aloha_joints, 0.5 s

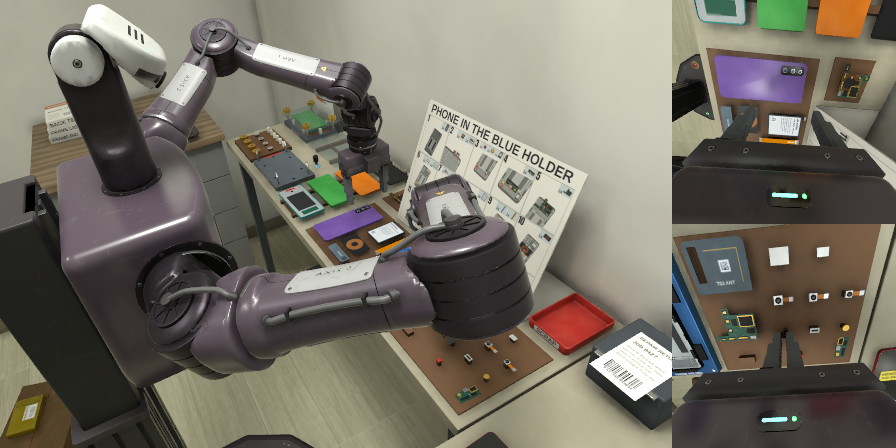R joints 116 40 -124 110 -68 12 157, 455 -187 37, 0 -1 -100, 0 -100 1, 7. L joints 124 34 -131 94 -68 27 55, 527 222 97, 0 0 -100, 100 0 0, 81. Torso joints 676. Base. Camera 75 -651 723, 31 75 -58, 88 -45 -11
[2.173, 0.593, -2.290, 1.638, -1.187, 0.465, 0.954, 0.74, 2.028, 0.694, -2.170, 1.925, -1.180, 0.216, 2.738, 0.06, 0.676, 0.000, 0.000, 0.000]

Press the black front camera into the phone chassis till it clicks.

[2.170, 0.593, -2.291, 1.639, -1.184, 0.462, 0.955, 0.74, 1.975, 0.427, -2.094, 1.697, -1.185, 0.313, 2.803, 0.00, 0.678, 0.000, 0.000, 0.000]
